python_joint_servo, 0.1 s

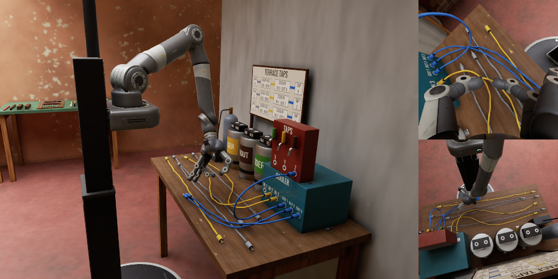R joints -25 57 -19 127 -65 25 -70, 406 -129 162, -8 -60 -80, -73 58 -36, 18, tips 0 -22 158, 30 123 159, 0 19 160, -30 125 157. Torso joints 959. Base. Camera -150 -1258 696, 40 87 -28, 91 -41 2
arm.servo_j([-0.444, 1.002, -0.337, 2.209, -1.133, 0.433, -1.230])
arm.gripper.move(0.018)
arm.move_thumb(0.000, -0.022, 0.158)
arm.move_index(0.030, 0.123, 0.159)
arm.move_middle(0.000, 0.019, 0.160)
arm.move_ring(-0.030, 0.125, 0.157)
torso.move(0.959)
base.move(0.000, 0.000, 0.000)

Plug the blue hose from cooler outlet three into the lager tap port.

arm.servo_j([-0.367, 0.955, -0.287, 2.252, -1.156, 0.337, -1.318])
arm.move_index(0.030, 0.125, 0.156)
arm.move_middle(0.000, 0.020, 0.160)
arm.move_ring(-0.030, 0.125, 0.156)
